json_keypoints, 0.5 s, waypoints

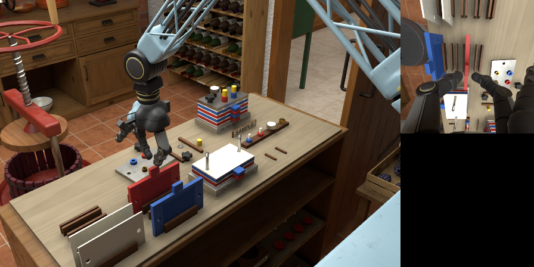R 787 57 186, 2 0 -100, 100 3 2, 19, tips 0 -23 176, 30 124 157, 0 20 178, -30 125 157. Base. Camera -8 564 810, 65 -56 -51, -66 -75 -1
{"arm": {"points": [785.4, 57.3, 306.4, 767.8, 56.3, 186.1, 806.9, 57.5, 186.7], "thumb": [0.0, -22.6, 176.0], "index": [30.3, 124.3, 157.2], "middle": [0.0, 19.8, 178.1], "ring": [-30.3, 124.9, 156.5]}, "base": [0.0, 0.0, 0.000]}

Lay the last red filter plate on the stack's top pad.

{"arm": {"points": [786.8, 57.4, 261.4, 767.0, 56.6, 141.5, 806.2, 57.8, 141.4], "thumb": [0.0, -22.3, 176.4], "middle": [0.0, 19.1, 178.3], "ring": [-30.3, 125.9, 156.0]}}
